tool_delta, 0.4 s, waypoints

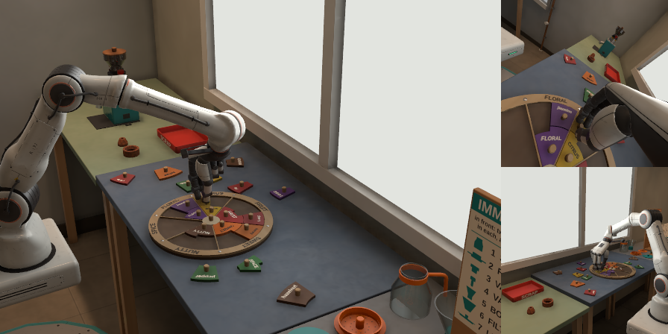R -149 876 1643, 0 100 1, -43 -1 90, 10, tips 21 50 177, 34 81 178, 9 80 178, -14 59 84, -31 57 77. Base. Camera 1696, -1 43 90, 100 1 0

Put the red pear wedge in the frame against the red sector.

R505536470500500500508t500497500i500505500m500506500r500497506l500500504 B500500500
